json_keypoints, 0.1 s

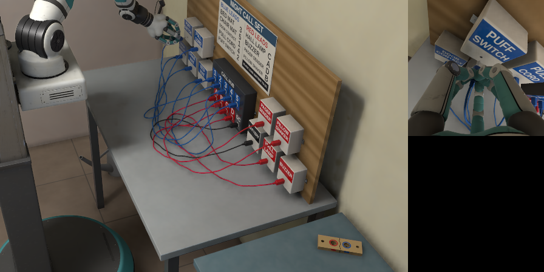R 657 389 180, 81 -4 -59, -24 -94 -26, 7, tips 0 -9 141, 5 -1 139, 7 8 141, -2 14 143, -11 -9 144. Base. Camera -97 -1507 1201, 35 72 -60, 92 -40 5
{"arm": {"points": [560.1, 394.2, 251.4, 659.9, 401.7, 183.9, 653.6, 376.7, 177.0], "thumb": [0.0, -9.2, 141.3], "index": [5.1, -1.3, 139.3], "middle": [6.8, 8.2, 141.3], "ring": [-2.0, 14.0, 143.3], "little": [-11.0, -8.8, 143.7]}, "base": [0.0, 0.0, 0.000]}

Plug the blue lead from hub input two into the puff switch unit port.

{"arm": {"points": [567.7, 394.1, 254.2, 668.0, 406.2, 186.9, 659.2, 372.0, 177.6], "thumb": [0.0, 9.5, 127.2], "index": [-18.3, 5.7, 116.7], "middle": [-10.6, -15.0, 116.8], "ring": [12.1, -16.7, 114.5], "little": [20.0, 8.2, 114.7]}, "base": [0.2, 0.0, 0.000]}
